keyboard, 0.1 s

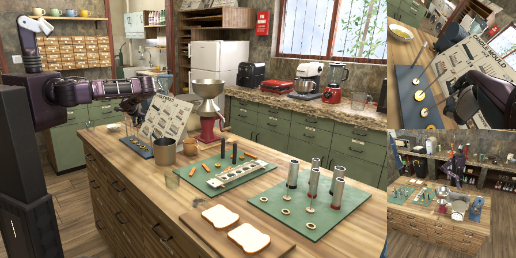R -325 502 1489, 3 100 9, 34 -9 94, 1, tips 15 28 90, 16 47 91, 6 37 56, -8 35 50, -18 34 45. Base. Camera 1537, 0 33 94, 100 1 0

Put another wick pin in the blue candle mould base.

> r14 z8 thumb 0 2 0 middle 0 0 2 ring 0 0 1 little 0 0 1
